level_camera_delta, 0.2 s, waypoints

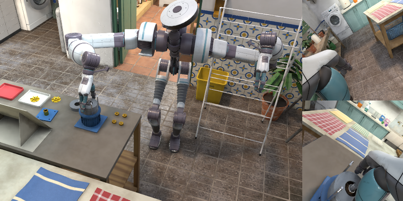R -320 1102 1328, 0 100 0, -32 0 -95, 77, tips 21 -8 153, 21 124 154, 8 54 93. L 661 995 1447, 0 100 0, 17 0 98, 119, tips 21 14 152, 30 -130 154, 6 -130 154. Base. Camera 1253, 2 63 78, 100 -4 0

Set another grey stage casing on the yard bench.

R501500500500500500498t500503500i500498500m500500500 L500500500 B500500500
